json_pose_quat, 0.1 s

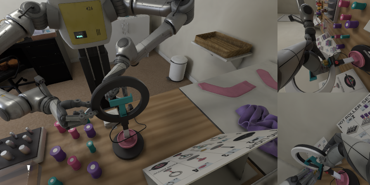R 696 -61 1063, 13 99 -8, 99 -13 0, 6, tips 16 34 133, 17 65 135, 7 48 69, -11 46 62. L 658 34 1023, 79 8 -60, -11 99 -1, 13, tips 15 -29 134, 16 -69 135, 7 -48 68, -11 -46 60. Base. Camera 1039 -24 1405, -70 26 -66, 37 93 -3
{"right": {"position": [0.696, -0.061, 1.063], "rotation": [0.447, -0.555, -0.485, -0.508], "gripper": 0.006, "thumb": [0.016, 0.034, 0.133], "index": [0.017, 0.065, 0.135], "middle": [0.007, 0.048, 0.069], "ring": [-0.011, 0.046, 0.062]}, "left": {"position": [0.658, 0.034, 1.023], "rotation": [0.444, -0.052, 0.894, 0.020], "gripper": 0.013, "thumb": [0.015, -0.029, 0.134], "index": [0.016, -0.069, 0.135], "middle": [0.007, -0.048, 0.068], "ring": [-0.011, -0.046, 0.060]}, "base": [0.000, 0.000, 0.000]}

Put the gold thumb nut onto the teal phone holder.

{"right": {"position": [0.696, -0.061, 1.064], "gripper": 0.000, "thumb": [0.023, 0.081, 0.106], "index": [0.029, 0.015, 0.100], "middle": [0.007, 0.048, 0.068], "ring": [-0.011, 0.046, 0.061]}, "left": {"position": [0.646, 0.017, 1.023], "rotation": [0.468, -0.029, 0.883, 0.009], "gripper": 0.014, "thumb": [0.015, -0.028, 0.134], "index": [0.016, -0.069, 0.134]}}
